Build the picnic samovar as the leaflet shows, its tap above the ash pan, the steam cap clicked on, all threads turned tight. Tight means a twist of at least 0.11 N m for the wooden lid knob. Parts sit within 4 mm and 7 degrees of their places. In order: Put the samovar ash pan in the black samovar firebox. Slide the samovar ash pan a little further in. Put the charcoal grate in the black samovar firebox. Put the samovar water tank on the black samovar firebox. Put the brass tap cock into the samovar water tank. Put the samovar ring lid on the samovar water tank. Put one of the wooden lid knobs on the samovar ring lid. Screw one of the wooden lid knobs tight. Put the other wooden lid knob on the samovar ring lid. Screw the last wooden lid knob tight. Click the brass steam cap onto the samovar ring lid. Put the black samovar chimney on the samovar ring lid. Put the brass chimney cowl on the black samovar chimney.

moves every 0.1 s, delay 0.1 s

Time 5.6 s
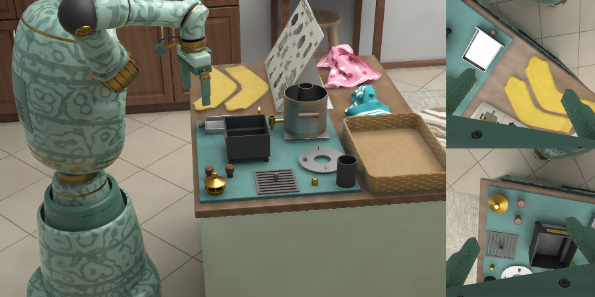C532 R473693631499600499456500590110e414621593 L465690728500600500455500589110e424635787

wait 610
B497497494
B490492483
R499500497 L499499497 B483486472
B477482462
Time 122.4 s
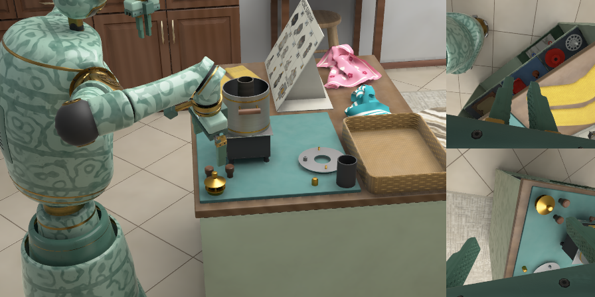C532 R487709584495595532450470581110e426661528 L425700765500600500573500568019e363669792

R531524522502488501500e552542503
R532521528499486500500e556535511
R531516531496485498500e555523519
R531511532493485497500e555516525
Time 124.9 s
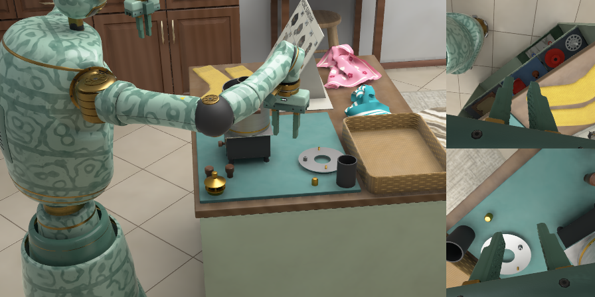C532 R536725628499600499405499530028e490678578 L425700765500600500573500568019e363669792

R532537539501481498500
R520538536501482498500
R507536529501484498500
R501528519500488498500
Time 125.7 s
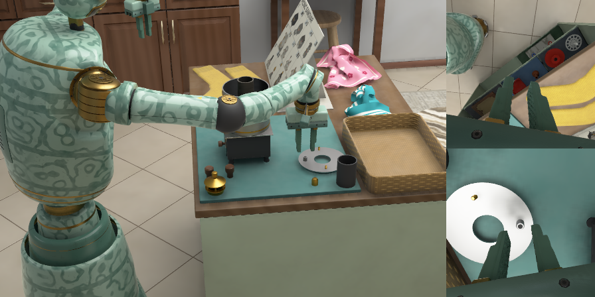C532 R548749647500600500400500493028e493691600 L425700765500600500573500568019e363669792

R499500500
hold
hold
R500507499
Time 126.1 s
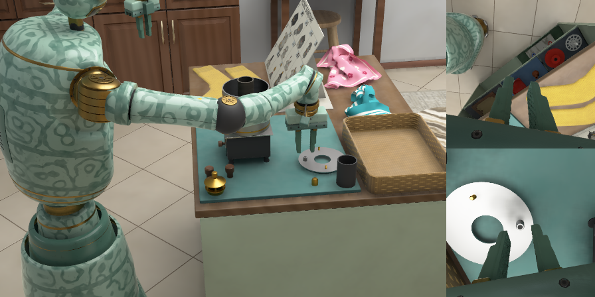C532 R548749647500600500400500493028e493691599 L425700765500600500573500568019e363669792

R500515499500501501500
R500517500
R500514500
R499508500
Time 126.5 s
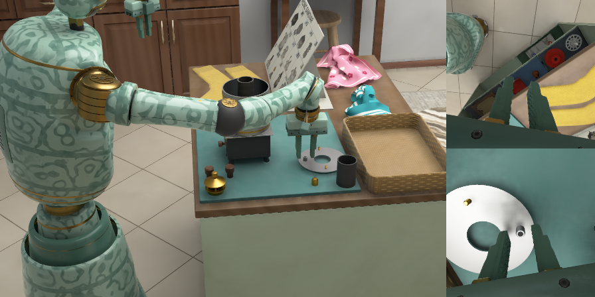C532 R548756647499600500400499494028e493694601 L425700765500600500573500568019e363669792

hold
hold
R500499499500500500472
hold
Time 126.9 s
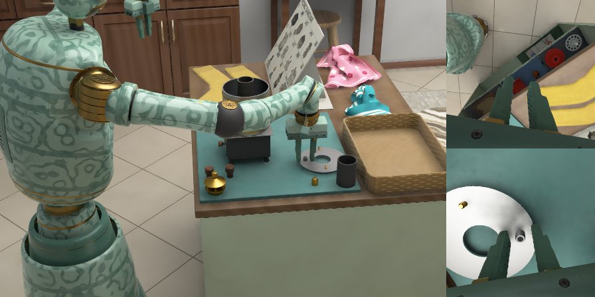C532 R548757647499600500400499494014e493694601 L425700765500600500573500568019e363669792

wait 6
R499499500
hold
hold
R498486500
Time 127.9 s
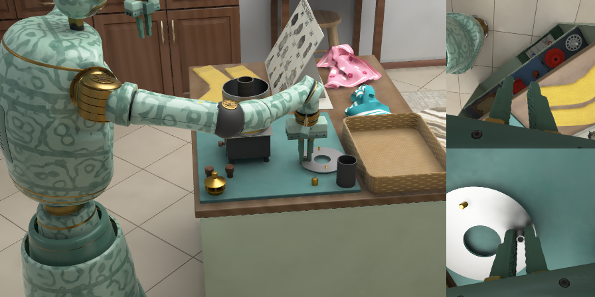C532 R547756647499600500400499494011e493694601 L425700765500600500573500568019e363669792

R497472500
R495458501e503477491
R492449502
R489445502
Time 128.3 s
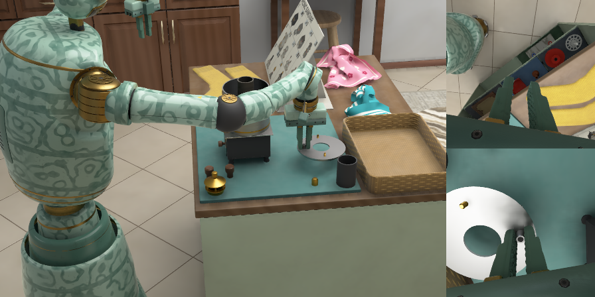C532 R545737648500600500400500494011e494686597 L425700765500600500573500568019e363669792

R486445503500499500500
R485446503
R484447503
R481448504
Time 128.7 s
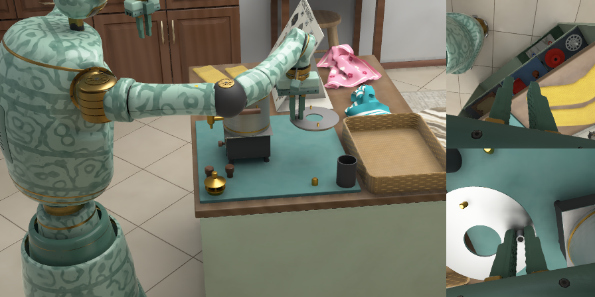C532 R539714649500600500400500494011e494674594 L425700765500600500573500568019e363669792

R477449505
R472451507
R466457509500499501500
R460465512
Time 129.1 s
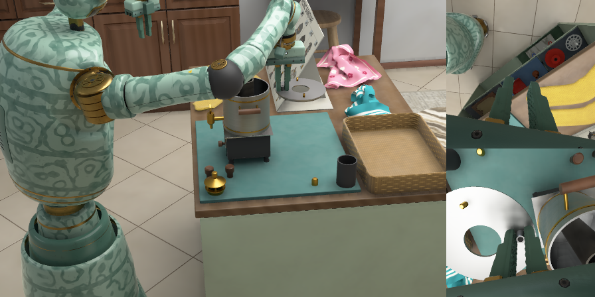C532 R528697652500600500400500493011e491661592 L425700765500600500573500568019e363669792

R454473515
R451483517
R450492518
R452499517
